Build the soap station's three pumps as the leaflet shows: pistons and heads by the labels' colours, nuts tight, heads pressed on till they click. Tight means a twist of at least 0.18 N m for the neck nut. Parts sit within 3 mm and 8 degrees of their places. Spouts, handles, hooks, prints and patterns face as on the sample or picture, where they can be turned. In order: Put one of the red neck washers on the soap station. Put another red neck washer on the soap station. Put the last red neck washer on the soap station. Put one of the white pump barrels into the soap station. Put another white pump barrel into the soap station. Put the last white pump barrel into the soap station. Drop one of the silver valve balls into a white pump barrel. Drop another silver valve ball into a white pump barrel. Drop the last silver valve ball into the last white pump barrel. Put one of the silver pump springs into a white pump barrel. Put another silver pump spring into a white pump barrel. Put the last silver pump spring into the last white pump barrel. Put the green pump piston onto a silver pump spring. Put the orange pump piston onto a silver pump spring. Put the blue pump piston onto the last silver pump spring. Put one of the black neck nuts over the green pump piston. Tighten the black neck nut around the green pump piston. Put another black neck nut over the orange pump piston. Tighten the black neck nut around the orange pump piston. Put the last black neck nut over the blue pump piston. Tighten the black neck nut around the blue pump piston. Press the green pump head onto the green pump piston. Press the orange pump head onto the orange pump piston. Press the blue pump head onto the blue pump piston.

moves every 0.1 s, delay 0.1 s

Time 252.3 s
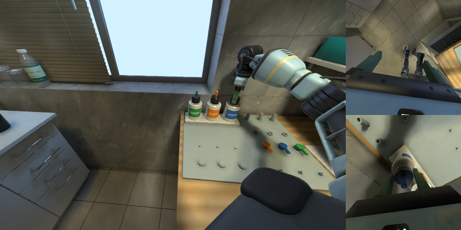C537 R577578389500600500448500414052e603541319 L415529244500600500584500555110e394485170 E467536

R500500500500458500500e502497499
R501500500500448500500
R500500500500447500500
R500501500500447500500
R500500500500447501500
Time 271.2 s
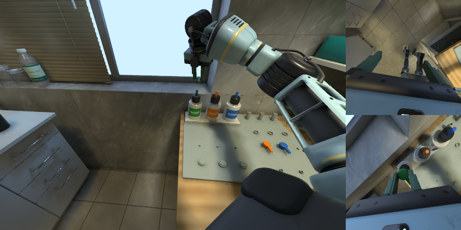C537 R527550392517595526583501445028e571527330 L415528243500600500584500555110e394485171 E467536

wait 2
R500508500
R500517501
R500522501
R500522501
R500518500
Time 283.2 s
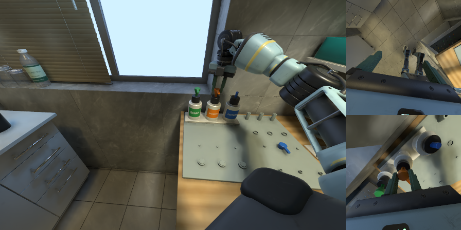C537 R552565391499600500583501444028e588534327 L415528244500600500584500555110e394485171 E467536

R500492500
R500492500
hold
hold
hold
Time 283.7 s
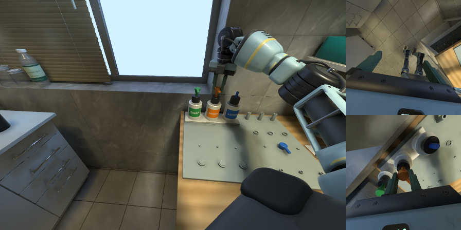C537 R552563390499600499583500444028e587533326 L415528243500600500584500555110e394485170 E467536

R500501499
R500505499501500500511
R500505500
hold
hold
R500500499
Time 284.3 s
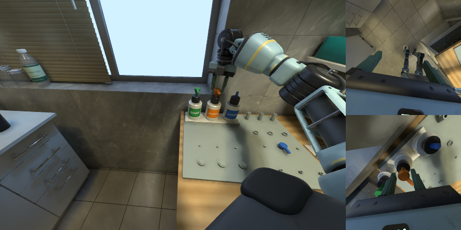C537 R552564390499600500583501444039e588534326 L415528243500600500584500555110e394485170 E467536

R500491499
R502483499500500500503
R507485494
R516494487
R527506480
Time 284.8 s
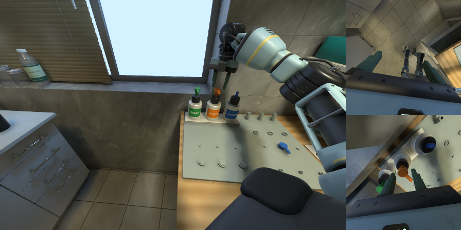C537 R553560390499600500583501444042e588532326 L415528243500600500584500555110e394485171 E467536

R535516474
R538521470499500500500
R538522469
R538522469
R538522470
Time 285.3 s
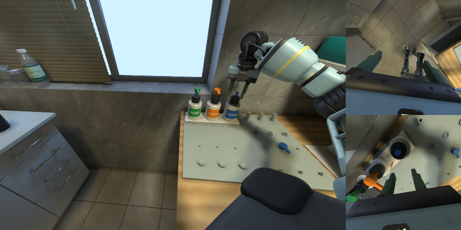C537 R571567375500600500583500444042e610539314 L415528243500600500584500555110e393485171 E467536

R538522470
R538521470
R538522470e527512461 Le501500500
R538522470
R537523470
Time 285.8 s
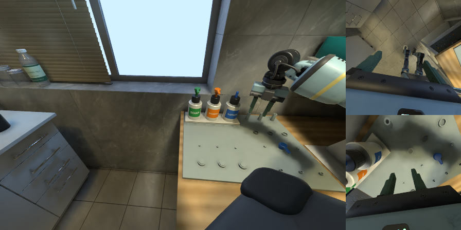C537 R592579358500600500583500444042e628545293 L415528243500600500584500555110e394485170 E467536

R538523470
R537523471e516508459
R535523472e512509460 Le500501500
R528520477e507507469
R520515485e505503477
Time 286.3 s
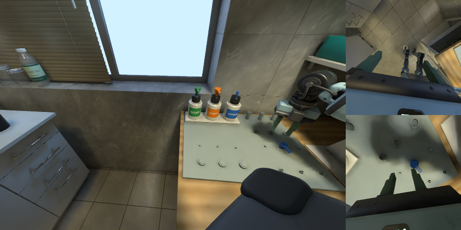C537 R612592342500600500583500444042e638549271 L415528243500600500584500555110e394485170 E467536

R511510492e502503488
R504506496
R501502499500500499500
hold
hold
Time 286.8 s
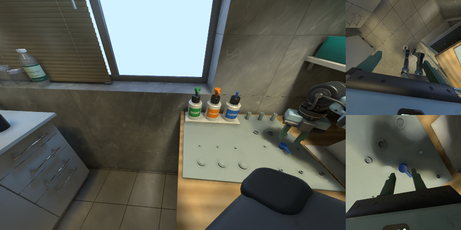C537 R618597337500600500583500444042e639551264 L415528243500600500584500555110e394485170 E467536

hold
hold
R500509501500499501500
R501518501
R501521500
R500519500
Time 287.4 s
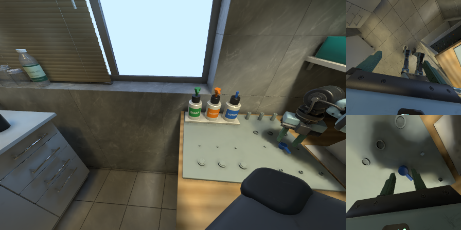C537 R618602338500600500584500445042e639551264 L415528243500600500584500555110e394485170 E467536

R500513500
R500507500
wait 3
R500500500500500500460
R500500500500500500460
R500500500500500500460
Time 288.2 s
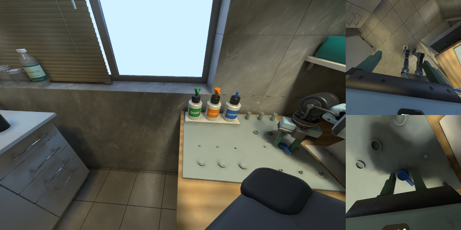C537 R618607338500600500584500445042e639551264 L415528243500600500584500555110e394485170 E467536

hold
R500500500500500500460
hold
R500495500e500503499
R500487501e500502500
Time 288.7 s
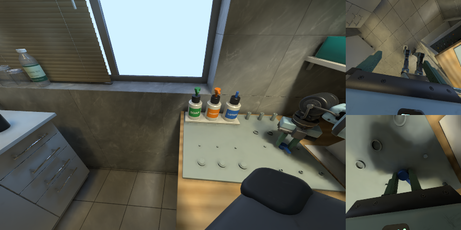C537 R618607338500600500584500445028e639551264 L415528243500600500584500555110e394485170 E467536

R496476505e499499507
R491466510e498496514
R486464516e495496524
R482471522
R478475527
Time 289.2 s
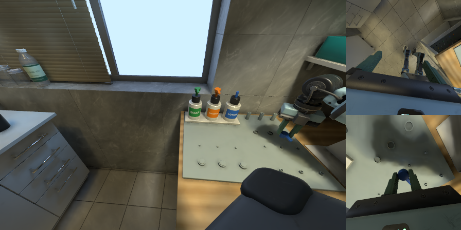C537 R614591343499600500584501445028e638550269 L415528243500600500584500555110e394485171 E467536

R475473530
R473471533
R472470534
R472471533
R472471533
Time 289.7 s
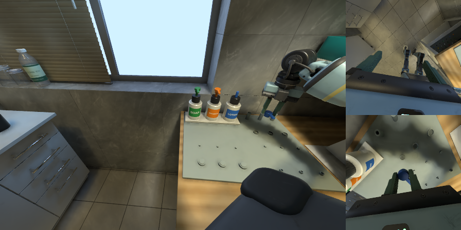C537 R600576360499600500584500445028e630545291 L415528243500600500584500555110e394485170 E467536

R472470534
R472470534
R472471533e463483535
R473471533e462478530
R477474529501499499500e464478524
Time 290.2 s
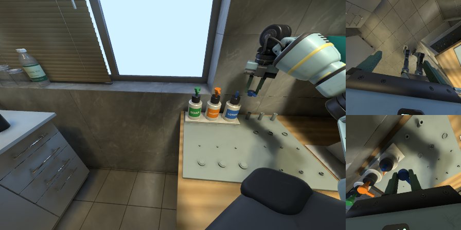C537 R584560379499600499584500445028e612538312 L415528243500600500584500555110e394485170 E467536

R482481521e471481517
R488487514
R494493508
R498498503
hold
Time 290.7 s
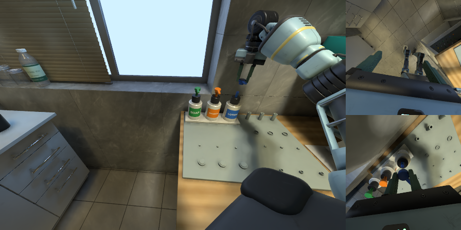C537 R577552387500600500584500446028e598529321 L415528243500600500584500555110e394485170 E467536

R500500500
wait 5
R500508501
R500516501
R500521501
R500521501
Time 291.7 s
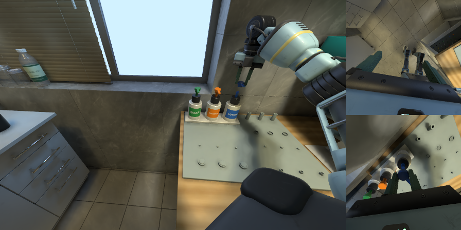C537 R577556388500600500584500446028e599531320 L415528243500600500584500555110e394485170 E467536

R500517500
R500513500
R500511500
R500512500
R501515500
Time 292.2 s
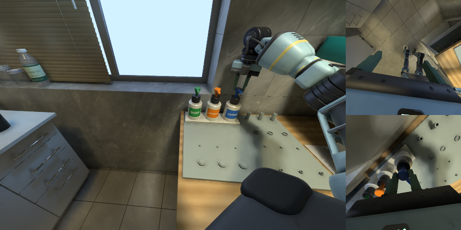C537 R577563388500600501584501446028e601534320 L415528243500600500584500555110e394485171 E467536

R501518501
R501517501
R501517501
hold
hold
R502509501
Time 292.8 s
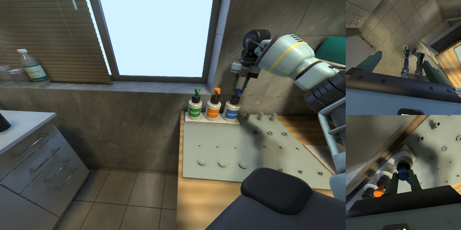C537 R577565388500600502584501446028e602535320 L415528243500600500584500555110e394485171 E467536

R502502501
R501496501
R501492501
R500492500
hold
